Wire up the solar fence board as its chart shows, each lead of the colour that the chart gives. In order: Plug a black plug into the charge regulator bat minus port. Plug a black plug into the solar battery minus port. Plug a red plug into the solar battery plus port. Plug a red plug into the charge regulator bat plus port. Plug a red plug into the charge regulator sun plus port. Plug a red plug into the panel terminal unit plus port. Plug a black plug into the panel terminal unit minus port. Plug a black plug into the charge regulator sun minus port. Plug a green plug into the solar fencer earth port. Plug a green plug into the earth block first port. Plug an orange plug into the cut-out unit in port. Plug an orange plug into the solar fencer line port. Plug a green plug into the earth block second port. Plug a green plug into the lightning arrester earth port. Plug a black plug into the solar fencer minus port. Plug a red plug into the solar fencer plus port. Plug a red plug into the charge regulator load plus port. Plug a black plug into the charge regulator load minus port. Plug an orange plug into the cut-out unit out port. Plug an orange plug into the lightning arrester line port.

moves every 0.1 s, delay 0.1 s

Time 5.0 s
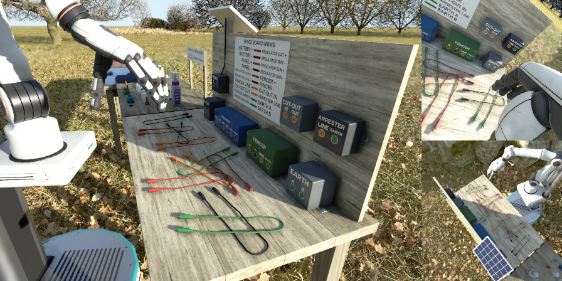C524 R450543404501600500600499507136t521485675i530648677m506649678r482650673l460647646e336468459

hold
Ri499500500m500498500
Ri497500500m500473498r500485502l500497502
Ri494500500m501437479r501441491l502469509
Ri493500499m502423446r502416458l509424494
Rm503445439r503430424l511414454
Rm502477457r501468434l506445436
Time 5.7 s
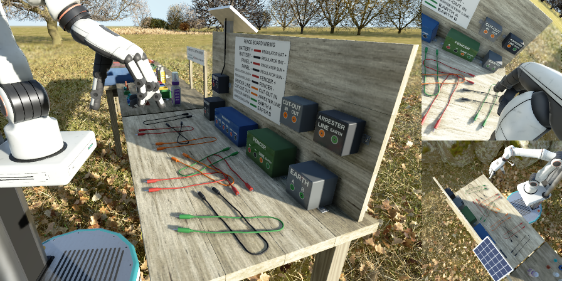C524 R450543404501600500600500507104t521484675i523646677m507573640r484573647l466588650e336468459

Rm501495483r501494466l501486451
Rm500498491r501500492l499502478
Ri499501500m500500493r501500497l501501492
R500497500t500506501i500496500l501500496
R500492500t500511501i500490500l501500498
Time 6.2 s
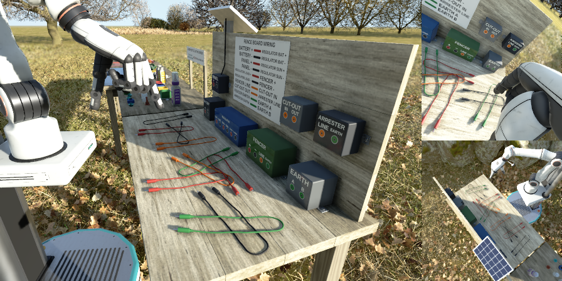C524 R450543404501600500600499507097t521484675i521644678m509562606r486557594l469555586e336468459

R500492500t500513501i500488500
R500496500t500513500i500489500
Rt500512500i500488500
Rt500512500i500488500
Rt500513500i500489500
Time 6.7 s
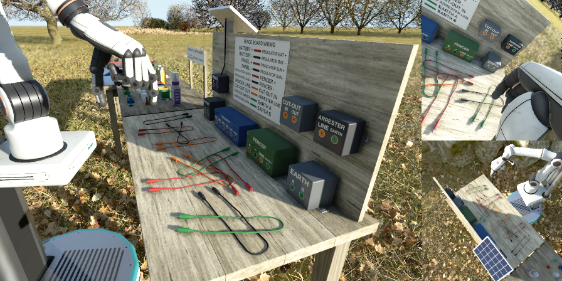C524 R450541404500600500600500507067t522505676i522624678m509562605r486556594l470555585e336468459

R500497500t500512500i500488495
R500491500t500510499i500488488e500492500
R499484500t500509494i501488481e500483500
R499477500t500510487i502490484e500478500
R500473500t501508484i502490491e500478500
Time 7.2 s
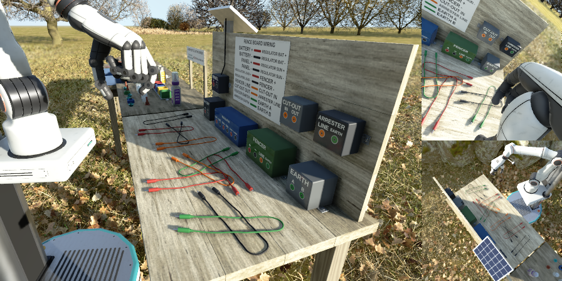C524 R450536404501600500600500507038t522523673i522603662m509562605r486556594l470555585e336465460

R500474500t500503491i502490497e500479500
R500479500t501506490i501494499e500479500
R500481500t501510494i500495500e500479500
R500480500t502511495i500495500e500480500
R500479500t501508498e500480500
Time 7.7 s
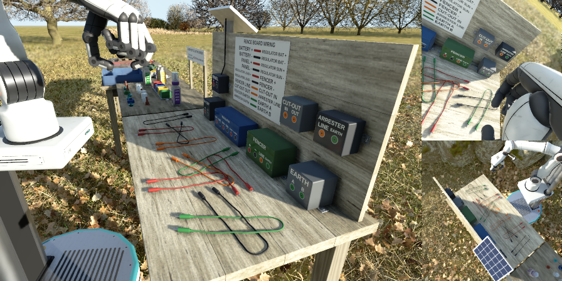C524 R450523404501600500600499507020t523536655i524592657m509562605r486556594l470555585e335453460

R500481500m500500501e500480500
R500487500t500502500e501480500
R499494500t500502500e501487500
Rt500503500
Rt500500499i500498499m500501500r500501500
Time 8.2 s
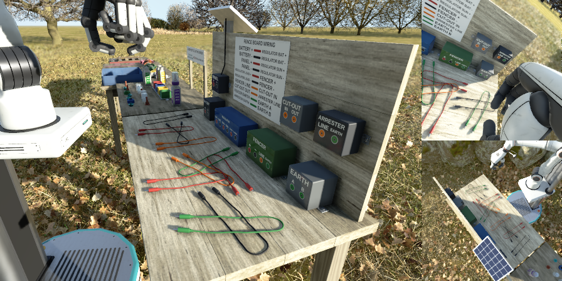C524 R450516404500600500600500507011t524542655i525589657m509561605r486556594l470555585e336443459

Rt501505498i501493497m500501497r500501497l501501497
Rt501500500i500499500m500501500r500501500l501500500
Rt501505499i501496499m500500499r500500499l500500498
R501500500t500500501i500503501m500500502r500500502l500500501
R502501501
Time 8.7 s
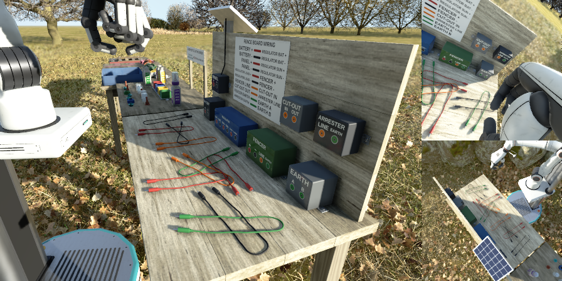C524 R450516404500600500600500507006t525546653i526585656m509562604r486557592l470555584e336443460

R503504503501500500500i499503501
R505506506502500501500
R507509508502500501500
R508511510502500501500
R509513512503500501500
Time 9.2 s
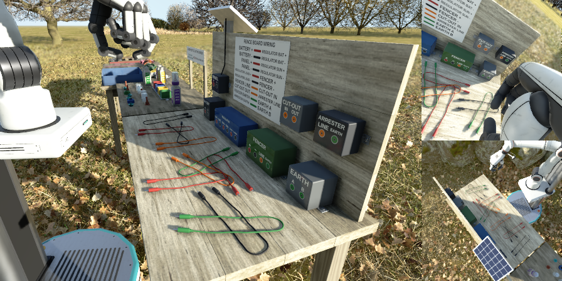C524 R453520407499600502600501507008t525546654i525588656m509562605r486557594l470556584e337442458

R510515514504500501500
R511517517504501501500
R512518521505501501500
R513519524505501502500
R513521528506501502500
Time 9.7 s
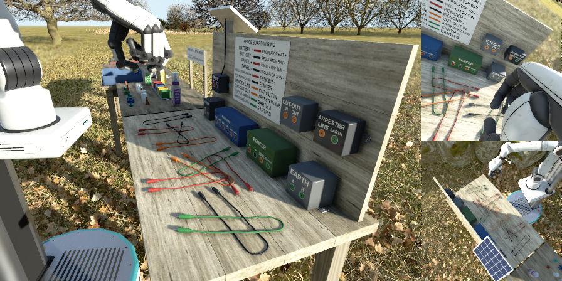C524 R459529417496599510600504506008t525546654i525588656m509562605r486557594l470556584e341441453

R512521532507502501500
R511521535507503501500
R510520539508503501500
R509520543509504501500
R507519546510505501500
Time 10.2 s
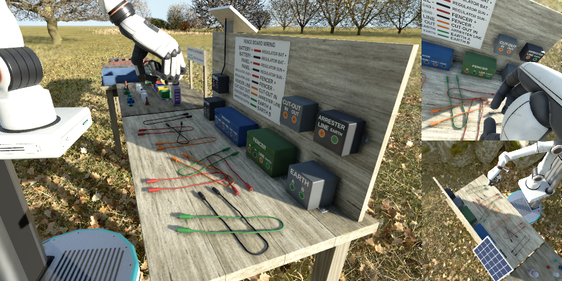C524 R466541437492597524600507503008t525546654i525588656m509562605r486557594l470556584e346440448

R504517547511506501500
R502517550511507502500
R499517550511507503500
R496517551512508503500
R492517549512509504500
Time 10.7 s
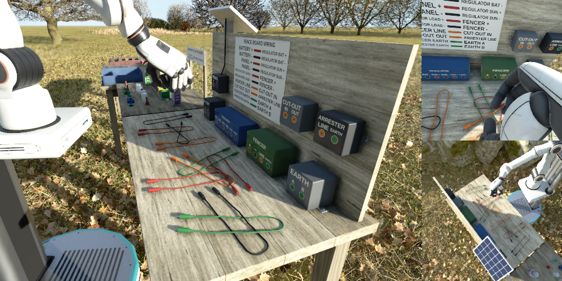C524 R468551464491590542599513493008t525546654i525588656m509562605r486557594l470556584e350440446

R489517549512510505500
R487517546512511505500
R484517544511511506500
R483516541509511506500
R483516539508511506500
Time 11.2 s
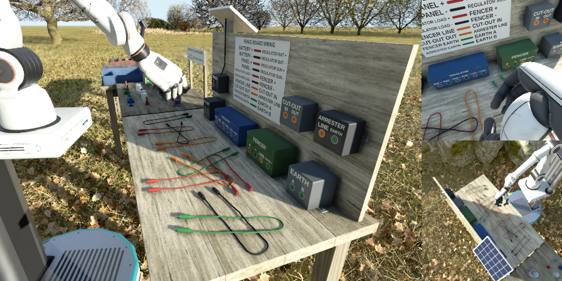C524 R462560491492579561594526479008t525546654i525588656m509562605r486557594l470556584e353440445

R482517536507511506500
R483518532505510506500
R484519530504508505500
R484519528502506504500
R483521526500505504500
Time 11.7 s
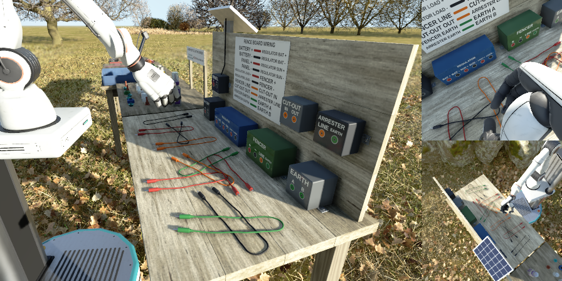C524 R453570511496572570586538465008t525546654i525588656m509562605r486557594l470556584e357440447

R484520525498504503500
R484521523497503502500
R484521521496503501500
R484519518496504500500
R485517515496504499500
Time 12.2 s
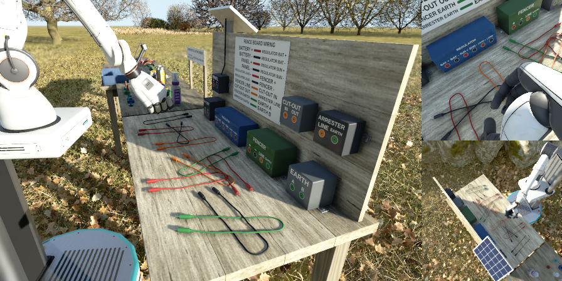C524 R445583524498575566581540457008t525546654i525588656m509562605r486557594l470556584e365441454

R487513512495505498500
R490509508495506497500
R491507504494507496500
R493503500494507496500
R493499497494508495500
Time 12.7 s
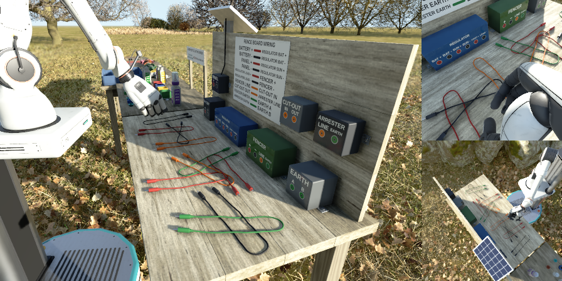C524 R439589529510582557577530443008t525546654i525588656m509562605r486557594l470556584e368443463

R494497495494508495500
R493496493494507496500
R493495492494507496500
R492495491494507497500
R492495490495506497500
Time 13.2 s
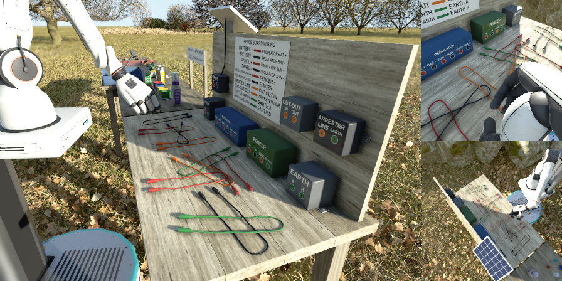C524 R436587525525586544569516430008t525546654i525588656m509562605r486557594l470556584e366443466

R492495490495505498500
R491495490495505498500
R492495491495505498500
R492496492495504499500
R493496493496503500500
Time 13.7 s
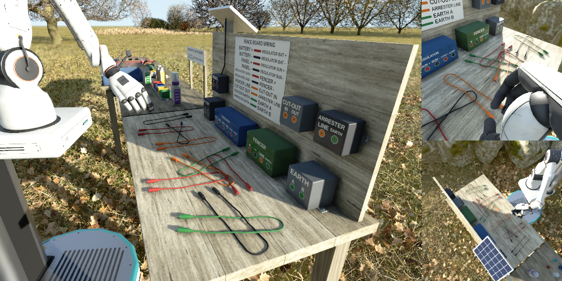C524 R432585519532589533562506422008t525546654i525588656m509562605r486557594l470556584e363443467

R493496493497503500500
R494497493497503499500
R495498495497502499500
R496498497498501500500
R498498497499501500500
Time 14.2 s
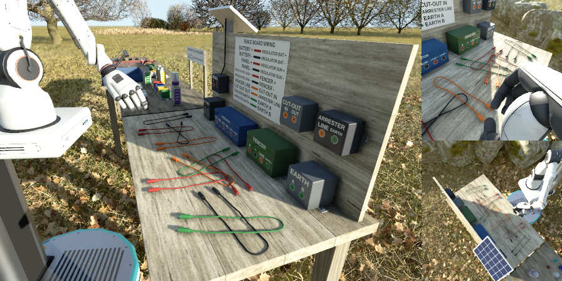C524 R428583516535590525558500419008t525546654i525588656m509562605r486557594l470556584e362443468

R499499497
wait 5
R500499499
hold
hold
R510502498500501500500
R522506498500502500500
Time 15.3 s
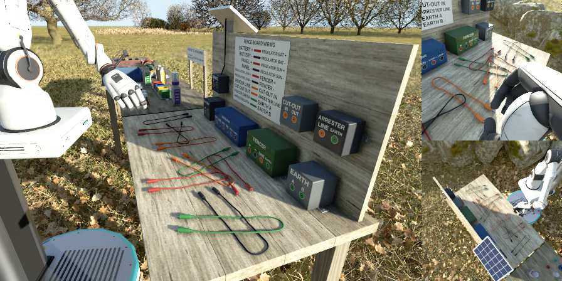C524 R428583516535590525558500418008t525546654i525588656m509562605r486557594l470556584e362443468

R535512498500503501500
R543517498500504500500
R547521497500505500500
R547523498500505499500
R545525499500505499500
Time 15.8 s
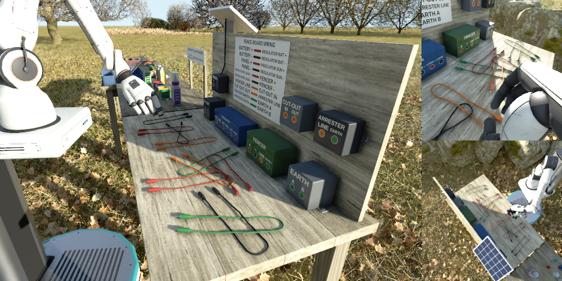C524 R447591515535591522553500415008t525546654i525588656m509562605r486557594l470556584e373448477

R543527500500505499500
R541529501500505499500
R538530502500505499500
R529526503500504499500
R518519504501503499500
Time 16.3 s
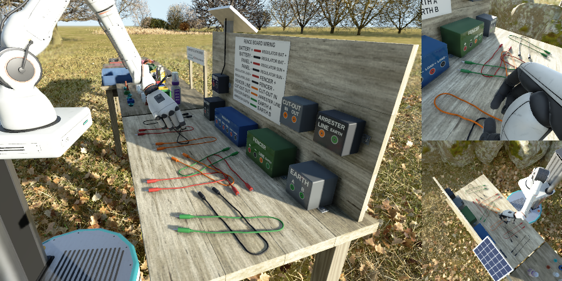C524 R470607515537591518545500411008t525546654i525588656m509562605r486557594l470556584e392462490

R508510502
hold
hold
hold
hold
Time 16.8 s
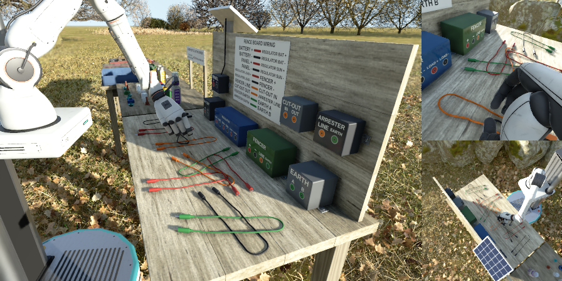C524 R476612516538591518542500409008t525546654i525588656m509562605r486557594l470556584e397467493

hold
hold
R499498500
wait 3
R509504504
R519509509
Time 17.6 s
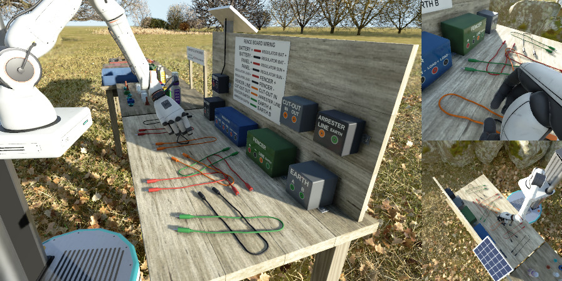C524 R475612516538591518542500409008t525546654i525588656m509562605r486557594l470556584e396467493

R524515512
R523518512
R515518507
R505515502
R500510499
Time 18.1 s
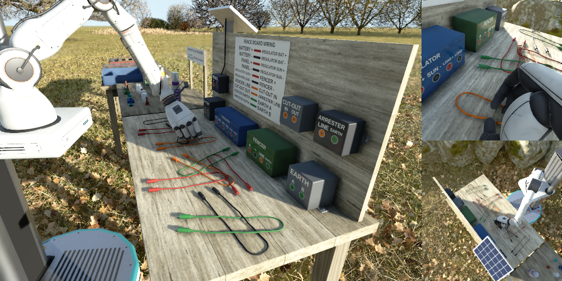C524 R487620522537591518542500409008t525546654i525588656m509562605r486557594l470556584e404477498

R499505499
R499502499
hold
R499499499
hold
Rt500503500i500497500
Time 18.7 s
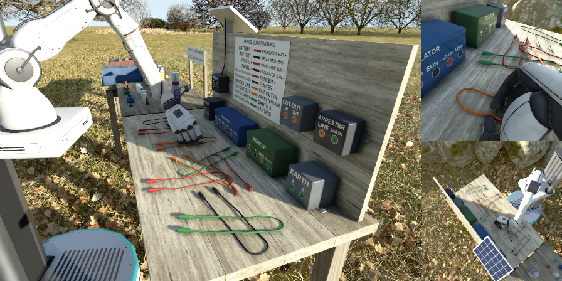C524 R487624522538591518542500409008t525546654i525588656m509562605r486557594l470556584e405480499

Rt500506500i501495500
hold
Ri501495500
Rt500502500i500495500
Rt500502500i500495500
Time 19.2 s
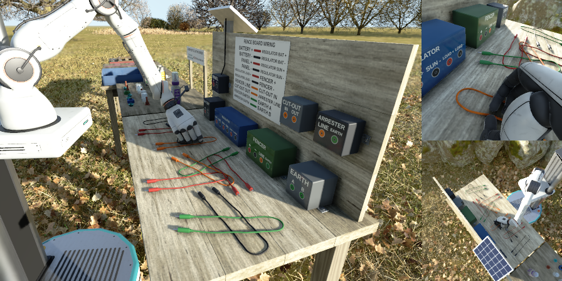C524 R487624522538591518542500409000t525551654i526582657m509562605r486557594l470556584e405480499

Rt499502500i500495500
Rt500503500i501495500
Rt500504500i501495500
Rt500504500
Rt500504500i500497499
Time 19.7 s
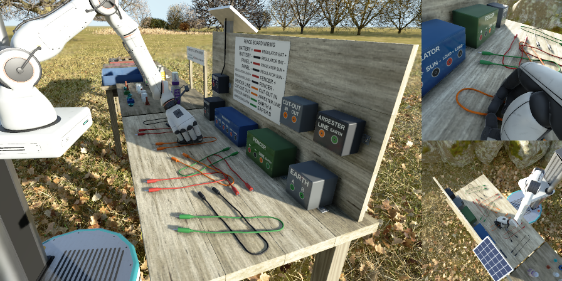C524 R487624522538591518542500409000t525555654i527575657m509562605r486557594l470556584e405480499

Rt500504500i500495499
Rt500505500
Rt501504498i501495497
Rt502514492i503486491m500500497r500500497l501500497
R499500499t503522486i505478484m500500495r500500496
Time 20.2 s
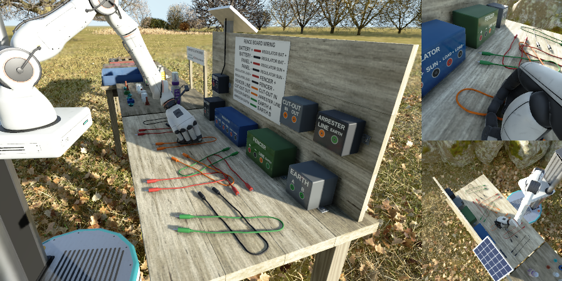C524 R487624522538591518542500409000t524557655i526575658m509562605r486557594l470556584e405480499

R498497499t504526484i506475482r500500496l501501496
R497494498t503524486i505477484m500500495r500500496l501501496
R496491498t502520489i504480487m500500496r500500496
R494488497t502515492i503484490m500500496r500501496l500501497
R491483497t501512493i502487492m500500496r500501496l500501497
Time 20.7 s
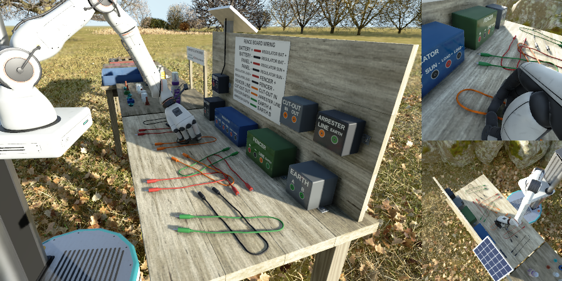C524 R485621521538591518542500409000t525558655i527574658m509562597r486557587l470557578e404478498

R489478496m500500496r500501496l500501497
R485472495t502513492i503486491m500500496r499501496l500501497
R483467494t502516491i503484489m500500496r499501496l500501497
R481463494t502518490i504482488m500501496l500501497
R480463493t503521488i505479486r500502498
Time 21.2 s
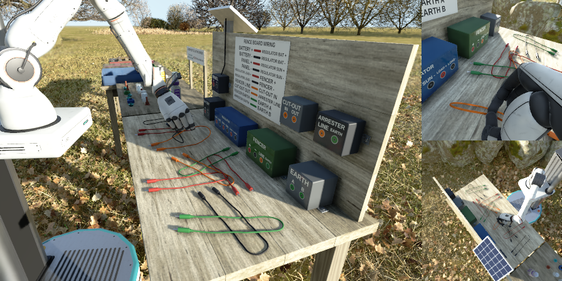C524 R478607519538591518543500409000t525557655i527574658m509562591r486559581l469559573e396467493

R478463492t503523486i504477484m500502499
R476463492t504525484i506475482r500502499
R475464492
R475465491
R475465491
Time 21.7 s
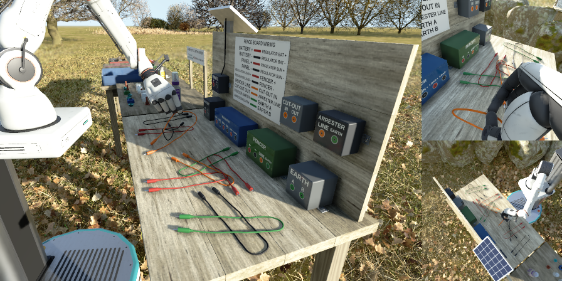C524 R465587516538591518543500410000t525558655i526574657m509564589r486561579l469559572e382453481

R476466492
R481472494
R487481495
R493490497
hold
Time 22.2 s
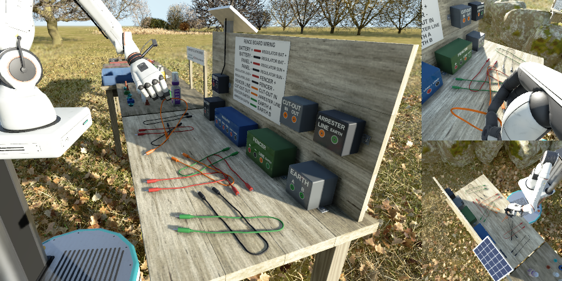C524 R455572513538591518543500410000t525558655i526574657m509564589r486561579l469559572e370445468

hold
hold
hold
hold
hold
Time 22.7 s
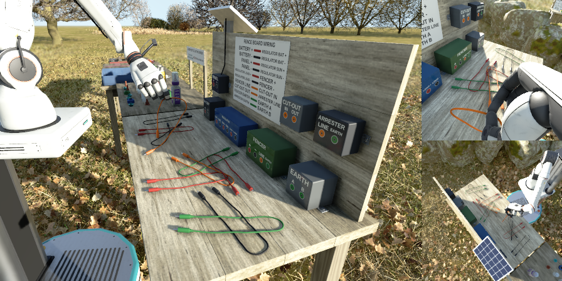C524 R455572512538591518542500409000t525558655i526574657m509564589r486561579l469559572e369444468

hold
hold
hold
hold
hold
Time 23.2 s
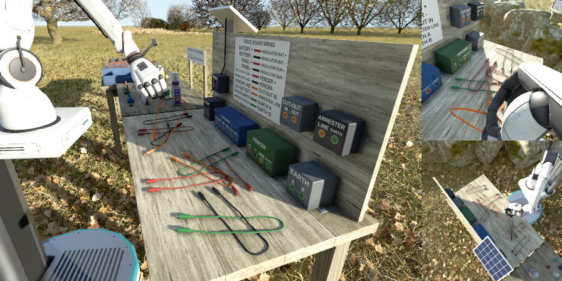C524 R455572512538591518542500409000t525558655i526574657m509564589r486561579l469559572e369444468

hold
hold
hold
hold
hold
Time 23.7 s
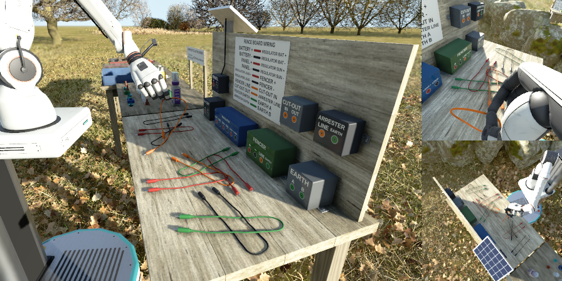C524 R455572512538591518542500409000t525558655i526574657m509564589r486561579l469559572e369444468

hold
hold
hold
hold
hold
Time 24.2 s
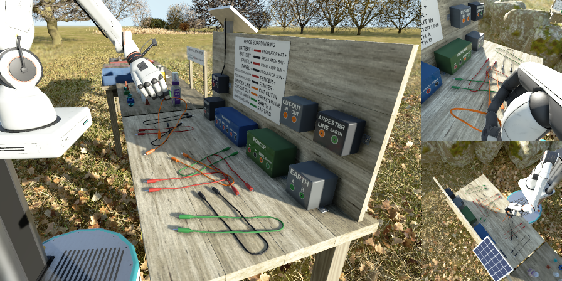C524 R455572512538591518542500409000t525558655i526574657m509564589r486561579l469559572e369444468

hold
hold
hold
hold
hold
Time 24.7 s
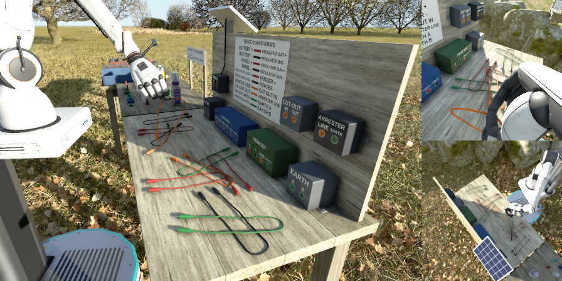C524 R455572512538591518542500409000t525558655i526574657m509564589r486561579l469559572e369444468

hold
hold
hold
hold
hold
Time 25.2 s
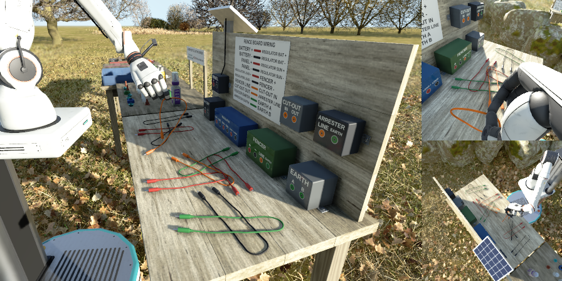C524 R455572512538591518542500409000t525558655i526574657m509564589r486561579l469559572e369444468

hold
hold
hold
hold
hold
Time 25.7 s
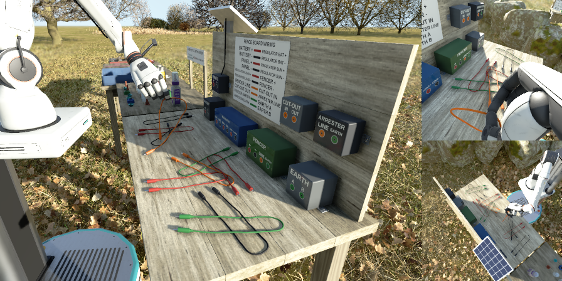C524 R455572512538591518542500409000t525558655i526574657m509564589r486561579l469559572e369444468

hold
hold
hold
hold
hold
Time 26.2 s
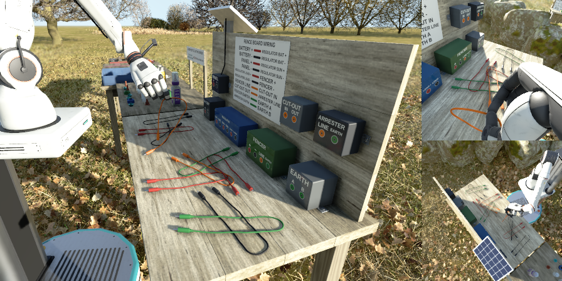C524 R455572512538591518542500409000t525558655i526574657m509564589r486561579l469559572e369444468

hold
hold
hold
hold
hold
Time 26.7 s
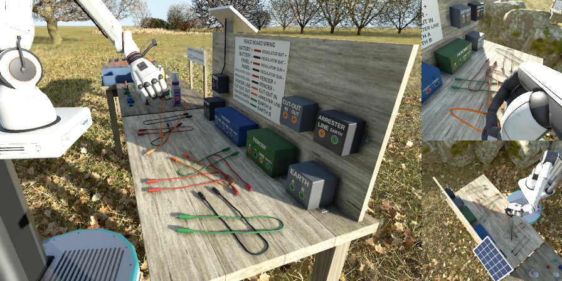C524 R455572512538591518542500409000t525558655i526574657m509564589r486561579l469559572e369444468

hold
hold
hold
hold
hold
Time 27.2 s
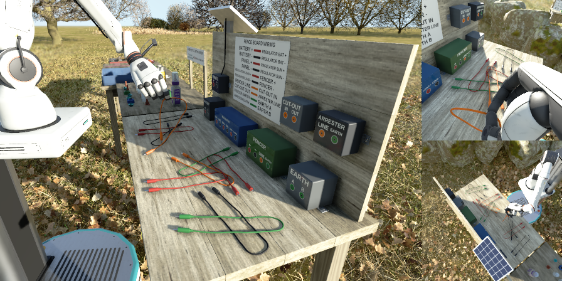C524 R455572512538591518542500409000t525558655i526574657m509564589r486561579l469559572e369444468

hold
hold
hold
hold
hold
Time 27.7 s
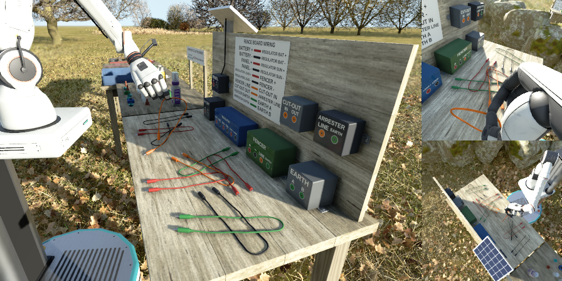C524 R455572512538591518542500409000t525558655i526574657m509564589r486561579l469559572e369444468

hold
hold
hold
R501499496
R502499493
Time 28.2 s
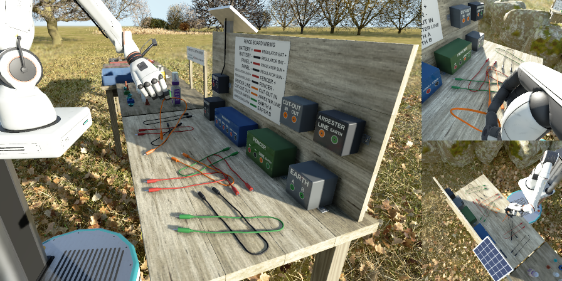C524 R455572512538591518542500409000t525558655i526574657m509564589r486561579l469559572e369444468

R503499488
R504498484
R506499478t503524486i505477484m500500499
R509502474t502520489i504480487m500500498r499502498l500501499
R514512473t502515492i503484490m500501497l500501498
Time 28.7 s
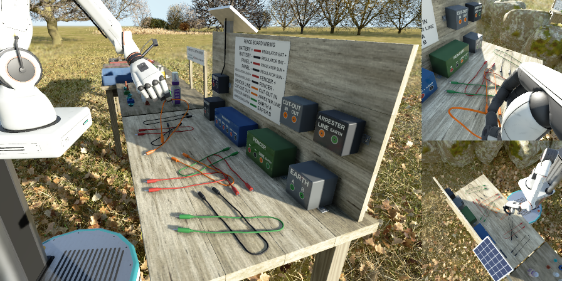C524 R458572504537591518543501410000t525558655i527574658m509564589r486561579l469559572e368443464

R518524478i503485490m500500499l500501499
R523533490t502517490i503483488
R525536503t502520488i503480486m500499502r500500501l501499501
R525536510t503522487i505478485
R526537512t503524485i505476483r500499501l501499501
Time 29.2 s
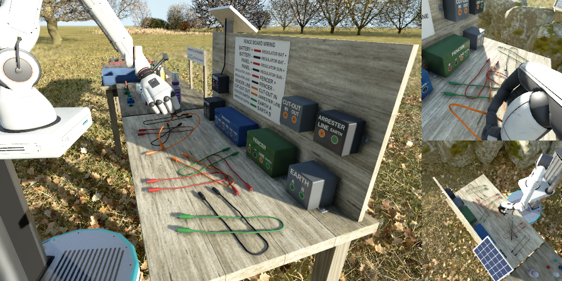C524 R469588498537591518543501410000t525558655i527574658m509564588r485562578l468560571e379447470

R526536513t504525484i506475482
R526535513
R526535513
R527534513500500499500
R527535513
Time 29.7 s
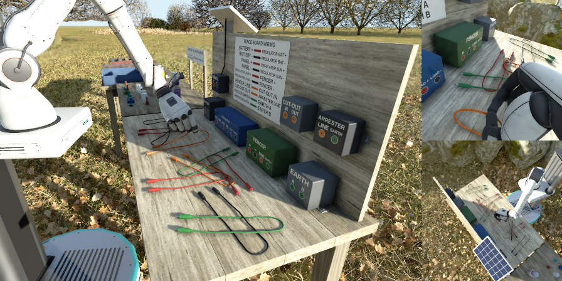C524 R484608505537591518542500409000t525558655i526574658m509564588r486561579l469559572e398462485

R526533513
R521527511
R514518508
R507509504
hold
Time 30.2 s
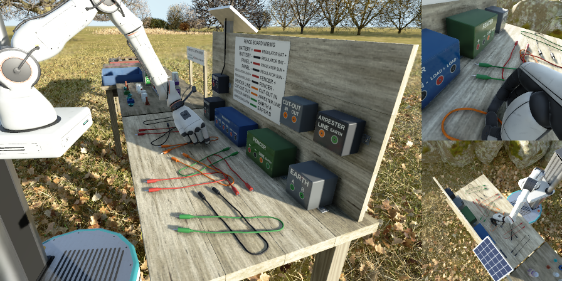C524 R496622511537591517542500409000t525558655i526574658m509564588r486561579l469559572e410478492

Rt503524485i505477483
Rt503520489i505480487m500501499r500501499l500501499
Rt502515492i503484490m500501498r500502498
Rt502512493i503487492r500501498
R499499500t501512493m499500500r499500500l501500500
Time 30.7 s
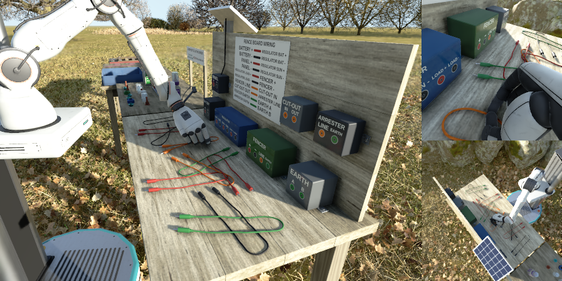C524 R496623511538591518542500409000t525558655i527574658m509565587r486562578l468560571e410479493

Rm500500501l501499501
Rm500499502
Rt498513493r500500501
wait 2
Rt498509495i497490493m500500502r500499501l501499501
Rt495495502i495503500m500499507r500497504l502497504
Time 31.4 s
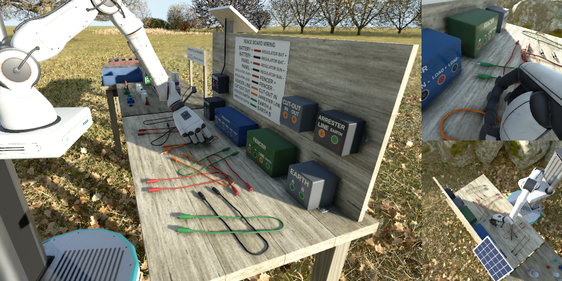C524 R496623511538591518542500409000t528557655i532574658m509564589r485562579l468559572e410479493

Rt493477508i494522506m500499508r500498508l502496508
Rt496471509i495532508m500498512r500498508l501498511
Rt498476506i495527506m500499511
Rt500480504i496515502r500500503
Rt497485502i496508501r500500503l501500502
